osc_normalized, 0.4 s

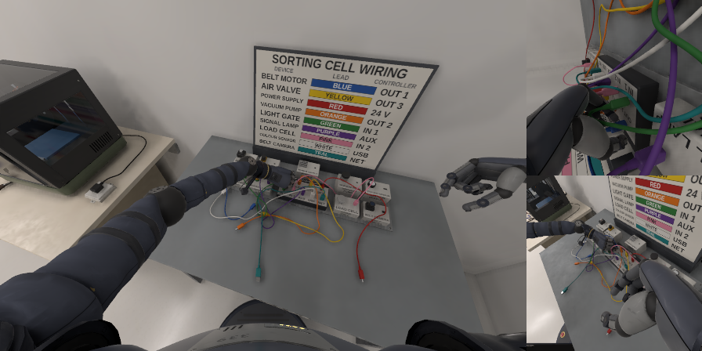R 343 -411 1158, -41 64 -65, 91 36 -23, 16, tips 15 25 124, 15 69 125, 7 44 75, -10 40 66, -22 39 59. L 633 -105 856, 63 -44 -64, 60 80 5, 12, tips 15 -27 125, 15 -66 126, 6 -43 73, -10 -40 65, -21 -39 59. Base. Head 0 50. Camera 127 0 1495, 64 0 -77, 0 -100 0

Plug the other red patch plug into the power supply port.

[0.000, 0.000, 0.000, 0.000, 0.000, 0.000, 0.66, 0.000, 0.000, 0.000, 0.000, 0.000, 0.000, 0.000, 0.000, 0.000, 0.000, 0.000, 0.000, 0.000, 0.000, 0.000, -0.062, 0.043, 0.089, 0.000, 0.000, 0.000, 0.76, -0.004, -0.009, -0.005, 0.002, 0.010, 0.000, 0.000, 0.000, 0.000, 0.000, -0.003, 0.006, 0.000, 0.000, 0.000, 0.000, 0.000, 0.000, 0.000, 0.000]
